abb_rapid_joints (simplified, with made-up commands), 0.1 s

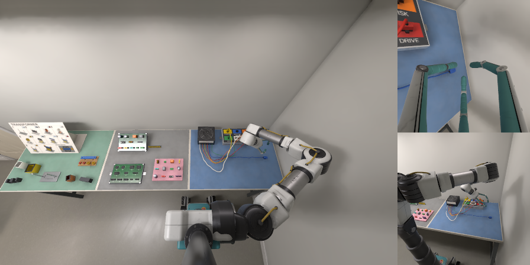R joints 94 59 -121 98 -131 88 -3, 502 -521 165, 14 -69 -71, -64 -61 46, 38, tips 0 -26 199, 21 12 199, -22 13 200. Torso joints 543. Base. Camera 41 -12 1199, 49 0 -87, -1 -100 -1
MoveAbsJ [93.9,58.8,-121.4,98.3,-130.9,87.6,-2.7], v10, fine, tool0;
g_MoveTo 38.0;
Set_thumb [0.0,-25.8,199.4];
Set_index [21.3,12.3,199.2];
Set_middle [-22.3,13.0,199.5];
Set_torso [543.4];
Set_base [0.0,0.0,0.0];

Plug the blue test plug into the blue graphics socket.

MoveAbsJ [87.2,54.4,-121.5,94.2,-133.8,91.0,10.7], v300, fine, tool0;
g_MoveTo 37.9;
Set_thumb [0.0,-26.6,198.9];
Set_index [21.0,11.9,199.3];
Set_middle [-22.1,13.6,199.6];
Set_base [0.1,0.1,0.0];
